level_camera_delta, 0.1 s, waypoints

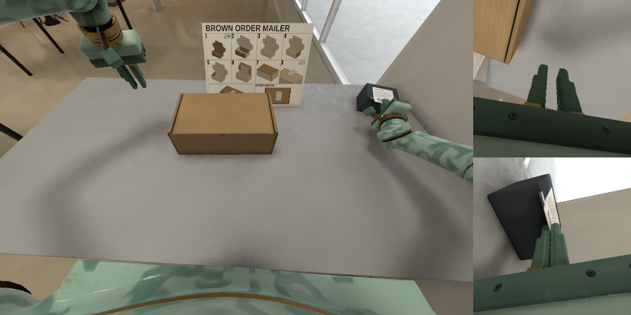R 583 396 524, 39 10 92, 4 -100 9, 0. L -279 253 424, -5 97 23, -97 0 -23, 14. Base. Head 3 56. Camera 474, 0 83 56, 100 0 0

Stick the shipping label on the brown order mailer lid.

R499496499500500501500 L500500499500500499500
